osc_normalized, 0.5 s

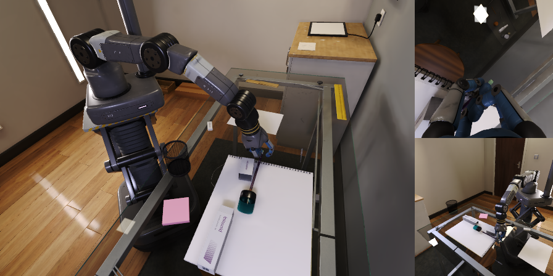R 415 416 18, 7 32 -94, 68 67 28, 17, tips 0 -8 123, -17 0 79, 0 23 124, 7 0 110. Camera 844 82 563, -72 24 -66, 38 92 -8

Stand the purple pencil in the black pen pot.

[0.000, 0.000, 0.000, 0.000, 0.000, 0.000, 0.83, 0.000, 0.007, -0.002, 0.000, 0.000, 0.000, 0.000, -0.030, 0.002, 0.000, 0.000, 0.000]
